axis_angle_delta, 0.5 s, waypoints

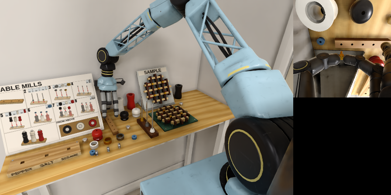R 780 214 84, -4 16 -99, -100 -7 3, 5, tips 0 -16 158, 30 98 175, 0 12 160, -30 96 176. Base. Camera -73 313 547, 83 -34 -44, -38 -93 -1

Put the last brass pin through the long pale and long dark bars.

position: -1.6 -3.8 10.8; rotation: -0.01 0.01 -1.00 17.9; gripper: 0.0; thumb: 0.0 0.5 -0.2; index: 0.0 -0.3 0.1; middle: 0.0 -0.7 -0.4; ring: 0.0 0.0 0.0
